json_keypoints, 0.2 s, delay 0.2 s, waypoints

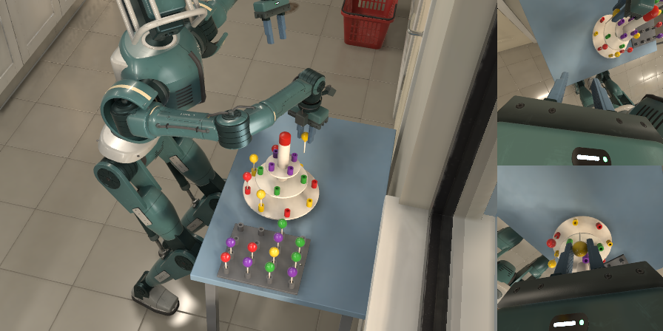R 473 40 190, 0 0 -100, 96 -27 0, 26. L 294 259 353, 31 -29 -91, -42 -90 15, 44. Base. Camera 821 -1385 1577, -24 65 -72, 93 36 2
{"right": {"points": [472.6, 40.9, 310.1, 450.9, 46.6, 190.1, 494.8, 34.3, 190.2]}, "left": {"points": [257.0, 293.9, 461.9, 280.8, 230.2, 358.0, 307.5, 287.7, 348.6]}, "base": [0.0, 0.0, 0.000]}

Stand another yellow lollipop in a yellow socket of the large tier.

{"right": {"points": [463.0, 54.3, 251.0, 452.8, 56.8, 131.0, 473.2, 51.4, 131.0]}, "left": {"points": [257.7, 293.8, 461.7, 281.4, 230.1, 357.7, 308.2, 287.6, 348.4]}, "base": [0.0, 0.1, 0.000]}
